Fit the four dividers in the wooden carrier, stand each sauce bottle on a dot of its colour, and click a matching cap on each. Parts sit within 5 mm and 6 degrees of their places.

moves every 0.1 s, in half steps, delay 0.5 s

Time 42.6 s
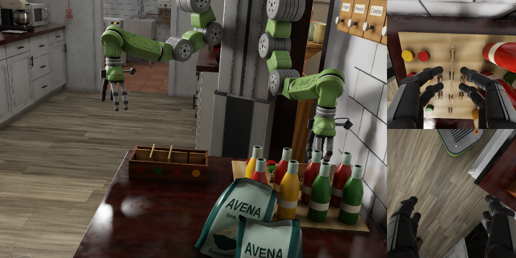C519 R422609626500600500553500415126t518426647i518574647m482574647r482426647e483560673 L605624545500600501496501400032t519524647i518476646m482476647r482524646e587578618

L500516500t500495500i500505500m500505500r500495500
L498526501m500505500
L499532503t500495500i500505500m500505500r500495500
L499528503t500495500i500505500m500505500r500495500
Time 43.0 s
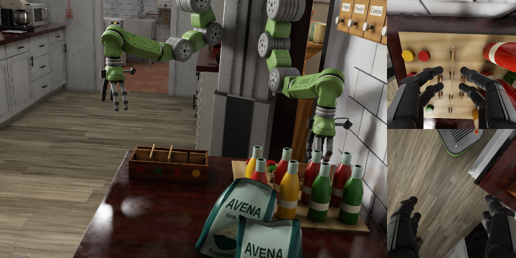C519 R422609626500600500553500415126t518426647i518574647m482574647r482426647e483560673 L605624545500600501497501400032t519524647i518476646m482476647r482524646e587576618

L501520502t500495500i500505500m500505500r500496500
Lt500495500i500505500m500505500r500495500
L501502502t500495500i500505500m500505500r500495500
Lt500495500i500505500m500505500r500495500
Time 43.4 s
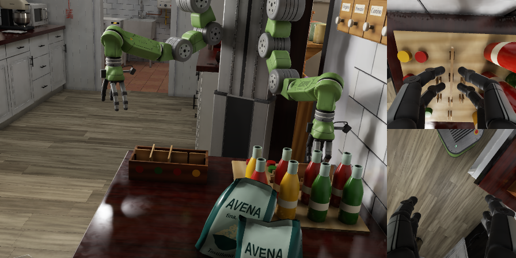C519 R422609626500600500553500415126t518426647i518574647m482574647r482426647e483560673 L605629545500600500496500400023t519519646i518480646m482481647r482519646e587577619

Lt500495500i500505500m500505500r500495500
Lt500495500i500505500m500505500r500495500
Lt500501500i500505500m500501500r500495500
Lt500499500i500501500m500502499r500499500
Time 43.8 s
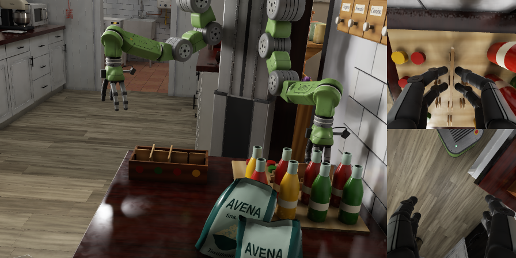C519 R422609626500600500553500415126t518426647i518574647m482574647r482426647e483560673 L605632545500600500497500400011t519513646i518486647m482486647r482514646e587579619

Lt500494497i500507497m500509496r500494497
Lt500489495i500512493m500514493r500488493
Lt500487493i500517491m500518491r500483491
L499498503t500488494i500516492m500517492r500484492
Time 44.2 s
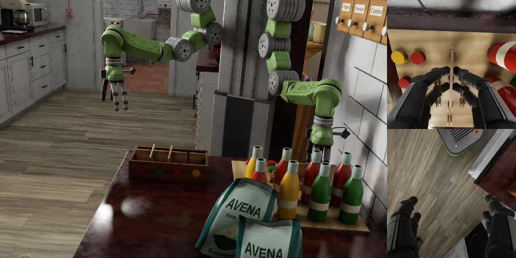C519 R422609626500600500553500415126t518426647i518574647m482574647r482426647e483560673 L605632545500600499496499400002t519509647i518490647m482490648r482509647e587579619

Lr500485493
L499498503
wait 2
L499484503
L499466503
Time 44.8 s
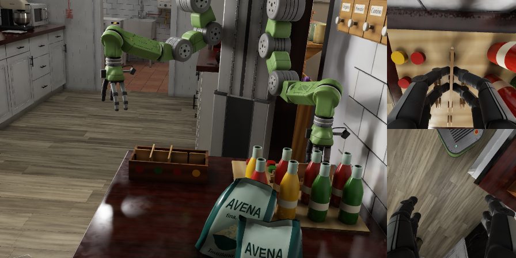C519 R422609626500600500553500415126t518426647i518574647m482574647r482426647e483560673 L605632545500600500496500400000t519508646i518492646m482492646r482507646e587579620

L500440500500500500500
L499426503
L490420504501498502500
L482428504501492502500
L463450505500484500500
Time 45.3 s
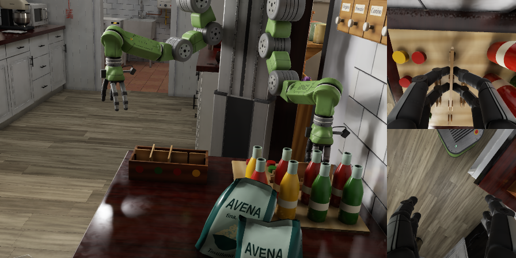C519 R422609626500600500553500415126t518426647i518574647m482574647r482426647e483560673 L604632545500600500496500400000t519508646i518492646m482492646r482508646e587579620

L442474506502474499500
Re500502500 L424490507503468501500e484490512
L415496511501464502500e482494513
L410498511500462500500e483498511
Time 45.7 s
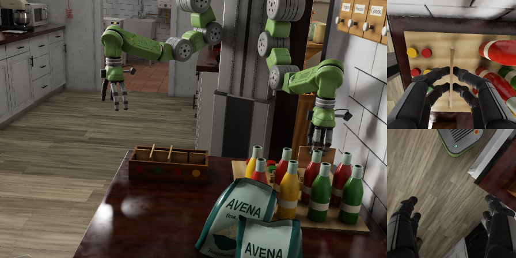C519 R422609626500600500553500415126t518426647i518574647m482574647r482426647e483560673 L604617545500600499497499400000t519507646i518492646m482492646r482508646e587574618

L410500511500460500500e484502505
Re500502500 L409498510499460503500e486496504
L409500510499460503500e485500498
L411498509499462503500e482500495
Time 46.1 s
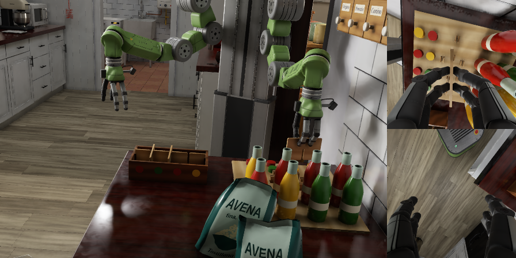C519 R422609626500600500553500415126t518426647i518574647m482574647r482426647e483560672 L590610546500600500517500401000t519507646i518492646m482492646r482508646e585570619

L412500510501462502500e482502490
L410498511501462502500e481500488
L410500511498460501500e477498486
L409498510498460501500
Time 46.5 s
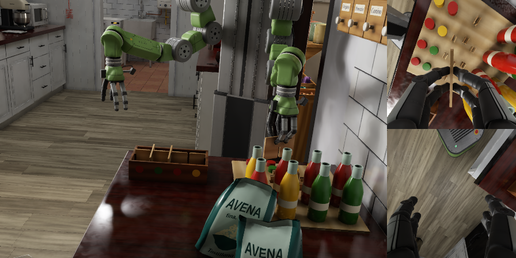C519 R422609626500600500553500415126t518426647i518574647m482574647r482426647e483561672 L570610548500600500545500411000t519507646i518492646m482492646r482508646e581570621

L409498510499460503500
L411498509499460503500e466502476
L412498510501460502500e465496477
Re500492500 L412498510501462502500e461498475
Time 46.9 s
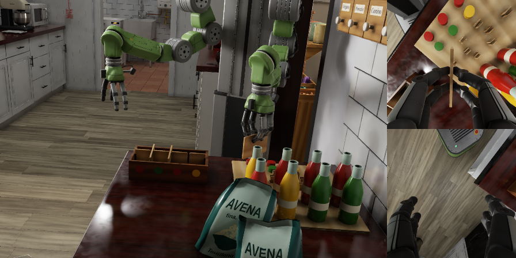C519 R422609626500600500553500415126t518426647i518574647m482574647r482426647e483561672 L551610550501600500568500426000t519507646i518492646m482492646r482508646e577570620

L411498509499462503500e456502475
L411498509499460503500
L412500510499462503500
L423498508499466503500
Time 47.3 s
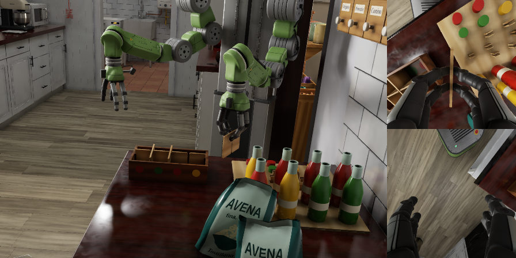C519 R422609626500600500553500415126t518426647i518574647m482574647r482426647e483561672 L532611552501600500586499449000t519507646i518492646m482492646r482508646e571570616

L436500507498470501500
L457500506498478501500
L473500505499488503500
L488500503501494502500
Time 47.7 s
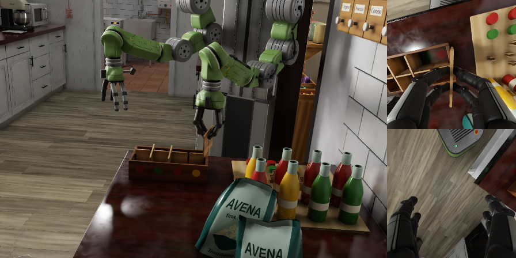C519 R422609626500600500553500415126t518426647i518574647m482574647r482426647e483560673 L512611554501600500597499476000t519507646i518492646m482492646r482508646e562570610

hold
hold
hold
hold
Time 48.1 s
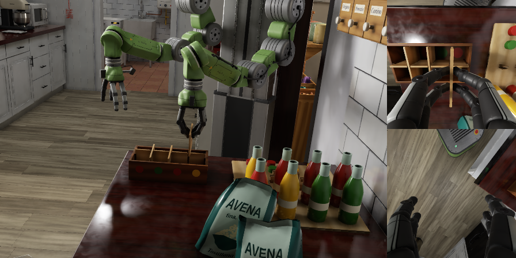C519 R422610626500600500553500415126t518426647i518574647m482574647r482426647e483560673 L499611555501600500600499495000t519507646i518492646m482492646r482508646e553570607

L504498500
hold
hold
hold
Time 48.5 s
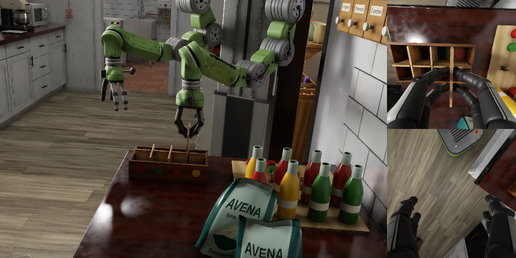C519 R422609626500600500553500415126t518426647i518574647m482574647r482426647e483560673 L498611555500600500600500496000t519507646i518492646m482492646r482508646e552570606

L503504501498502501500
L504510500
L504514500
L503518501
L501526502
L501532502
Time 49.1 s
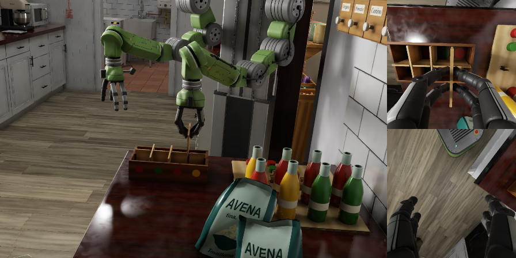C519 R422610626500600500553500415126t518426647i518574647m482574647r482426647e483560673 L499611555500600500600500496000t519507646i518492646m482492646r482508646e552570606

L503540501
L503546501
L503550501
L503552501
